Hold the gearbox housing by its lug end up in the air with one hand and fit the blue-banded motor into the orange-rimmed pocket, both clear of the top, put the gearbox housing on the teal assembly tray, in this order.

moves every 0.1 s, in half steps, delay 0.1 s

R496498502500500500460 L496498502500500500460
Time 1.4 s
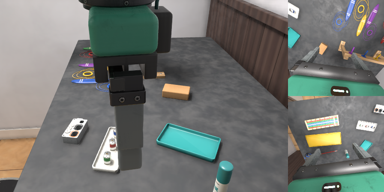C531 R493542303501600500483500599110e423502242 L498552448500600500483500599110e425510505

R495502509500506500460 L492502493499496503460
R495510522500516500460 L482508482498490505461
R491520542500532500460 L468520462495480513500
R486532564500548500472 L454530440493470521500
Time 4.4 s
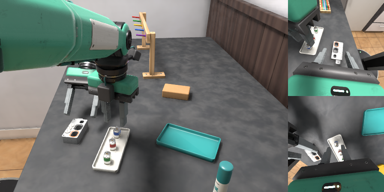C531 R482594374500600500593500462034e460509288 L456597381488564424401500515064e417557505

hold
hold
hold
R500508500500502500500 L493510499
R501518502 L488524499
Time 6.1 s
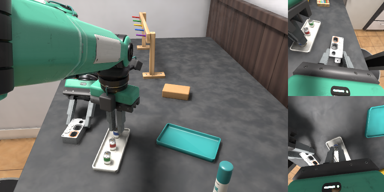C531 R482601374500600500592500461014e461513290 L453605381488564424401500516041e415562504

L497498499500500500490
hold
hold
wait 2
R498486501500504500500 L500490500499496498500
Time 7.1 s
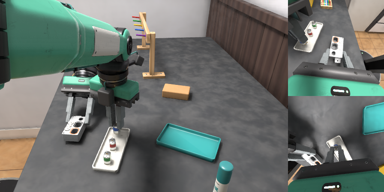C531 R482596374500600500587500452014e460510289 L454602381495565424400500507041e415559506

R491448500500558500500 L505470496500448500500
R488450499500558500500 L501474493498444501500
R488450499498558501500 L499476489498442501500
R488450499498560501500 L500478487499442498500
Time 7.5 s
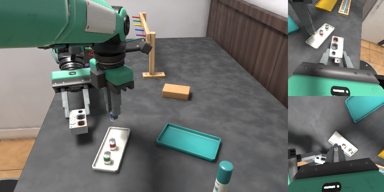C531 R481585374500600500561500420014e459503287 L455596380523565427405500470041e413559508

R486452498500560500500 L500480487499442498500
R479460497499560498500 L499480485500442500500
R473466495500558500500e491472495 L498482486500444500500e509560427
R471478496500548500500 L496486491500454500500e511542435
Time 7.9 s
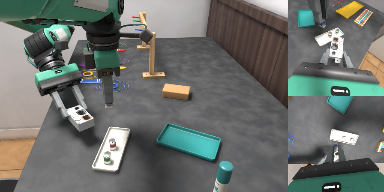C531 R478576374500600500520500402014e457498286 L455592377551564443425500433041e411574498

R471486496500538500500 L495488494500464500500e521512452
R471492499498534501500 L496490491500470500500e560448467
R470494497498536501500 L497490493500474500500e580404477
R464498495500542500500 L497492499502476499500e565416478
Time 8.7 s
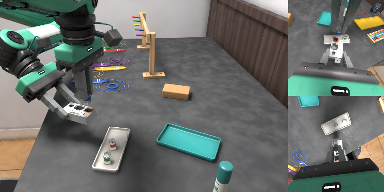C531 R465574372500600500462500407014e454492284 L454588374571563468459500409041e428563483

R496506502
hold
hold
hold
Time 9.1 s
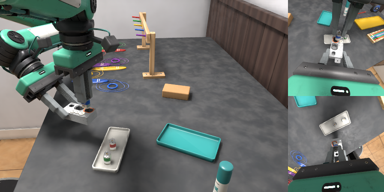C531 R465576372500600500460500408014e455493284 L454588374570564468459500409041e428563483

L498498501
R501502502
R502506504499500498500
R500508504
R500506504
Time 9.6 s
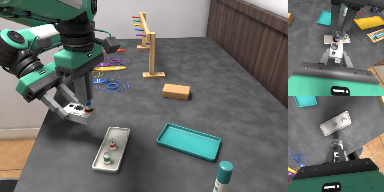C531 R465577372501600499460500408014e455493285 L454588374570564468459500409041e428563483

R500506504
R499506503
R499506503
R498504501
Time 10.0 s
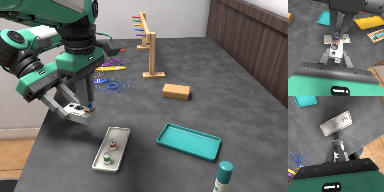C531 R466579373500600499460500408014e456494285 L454588374570564468459500409041e428563483

R498502501
R498502501
R498504501
R498504501
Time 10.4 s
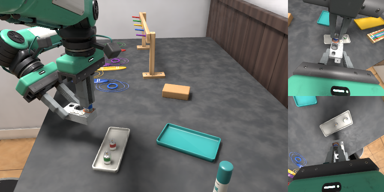C531 R466580373501600499460500408014e456495286 L454588374570564468459500409041e428563483

R498506501
R498508501
R498508501
R497508499
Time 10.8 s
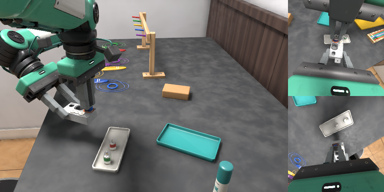C531 R466581373501600499460500408014e456496286 L454588374570564468459500409041e428563483

R497508499
R498506501
R498502501
R498498501499500498512
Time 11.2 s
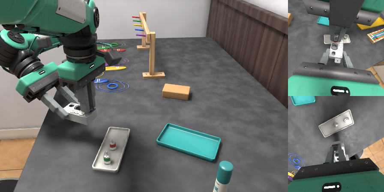C531 R466583373500600500460500408014e457497286 L454588374570564468459500409041e428563483

hold
hold
hold
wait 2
R498488501
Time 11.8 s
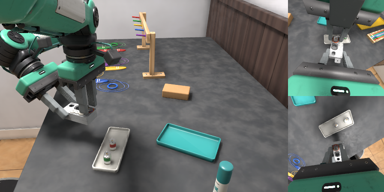C531 R466583373501600499460500408026e457497286 L454588374570564468459500409041e428563483

R497474499500500500514
R499452489
R502438472 L500498500
R507434446 L508498498
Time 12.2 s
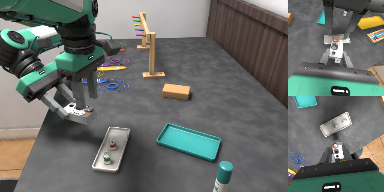C531 R466576371501600499460500408040e455494284 L454588374570564468459500409041e428563483

R512442423 L523498498
R514456409e446494415 L549500496
R516466399e441502413 L573500496500502500500
R516474399500500500500e440514418 L589500495
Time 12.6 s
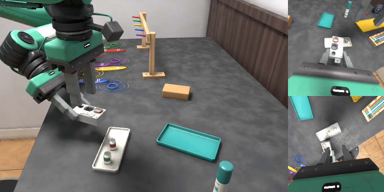C531 R469565353501600500460500408040e445491268 L463588373570564468459500409041e428562483

R515480406e444518429 L595500494500502500500
R510486429 L599500494
R506490453 L602498495
R501494479 L600500496500502500500e518478478
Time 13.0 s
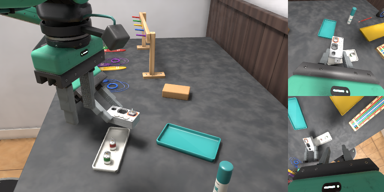C531 R473561334501600500460501408040e432495251 L487589372570564468458500409041e431557481

L600500496e521472474
R498498501 L600500496
L599502493
L592514493499502498500
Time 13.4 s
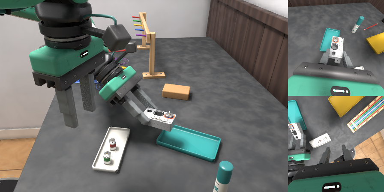C531 R473561333501600500460500408040e431495250 L509590370569565468457500409041e436552474

L582524496
L562532499
L539534499
L515524499
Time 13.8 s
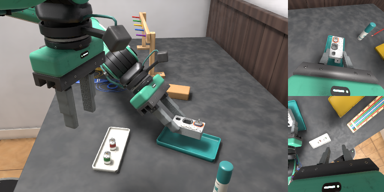C531 R473561333501600500460500408040e431495250 L523596369569564467457500410041e437553468

L502510499
L498502501
hold
hold
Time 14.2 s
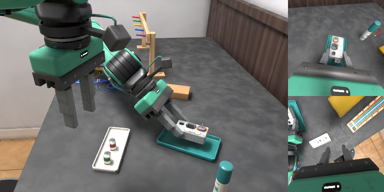C531 R473561333501600500460500408040e431495250 L525599369569564467457500410041e437555466

hold
L500506500500502500500e504496494
L502516499
L502522499
L498526501
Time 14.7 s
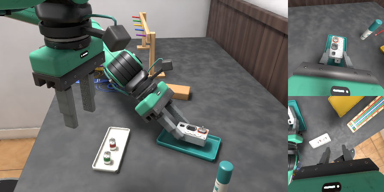C531 R473561333501600500460500408040e431495250 L525601369569564466456500410041e437555465

L498518501
L498508501
hold
hold
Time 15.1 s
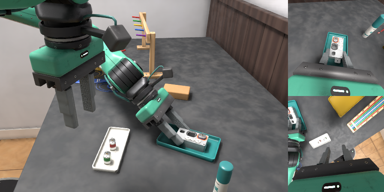C531 R473561333501600500460500408040e431495250 L525604369569564466456500410041e437557465

L496502502500502500510
hold
L499500503500500500500
hold
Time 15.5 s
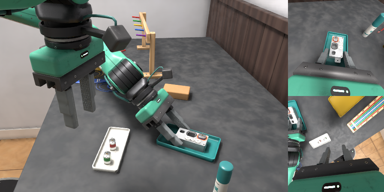C531 R473561333501600500460500408040e431495250 L525605369568564466455500411051e436557465

L496492502
L493486503
L487472506
L478456510
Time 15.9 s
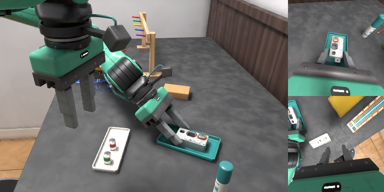C531 R473561333501600500460500408040e431495250 L525603369569564466455500410051e436557465

L469440515
L461430521e501466539
L460436519
L469454515
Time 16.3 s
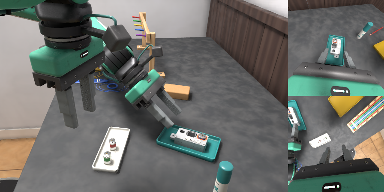C531 R473561333501600500460500408040e431495250 L518591372569564466455500410051e436552473

L482474509
hold
hold
hold
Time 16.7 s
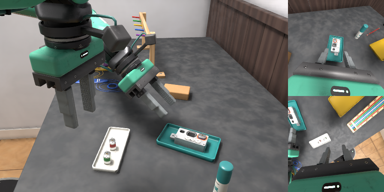C531 R473561333501600500460500408040e431495250 L515586374569564466455500411051e436549477

hold
hold
hold
hold
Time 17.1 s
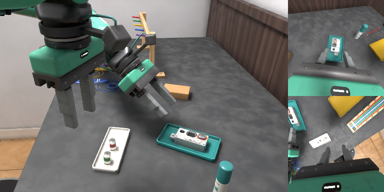C531 R473561333501600500460500408040e431495250 L515586374569564466455500411051e436549476

hold
hold
hold
hold
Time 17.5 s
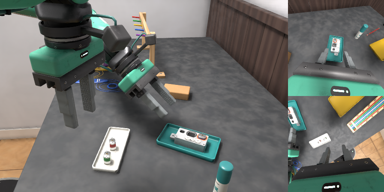C531 R473561333501600500460500408040e431495250 L515586374568564466455500411051e436549476

done
